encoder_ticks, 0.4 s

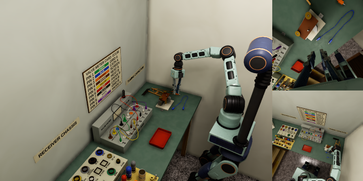R joints 65 54 65 91 -37 75 34, 485 -164 184, -12 23 -97, -49 -86 -14, 23. Torso joints 379. Base. Camera -104 1265 1226, 47 -68 -56, -83 -56 0
2792,2658,2789,3080,1631,2899,2434,23,379,0,0,2048

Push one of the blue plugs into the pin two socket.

2737,2801,2683,2871,1638,3059,2404,23,379,0,0,2048
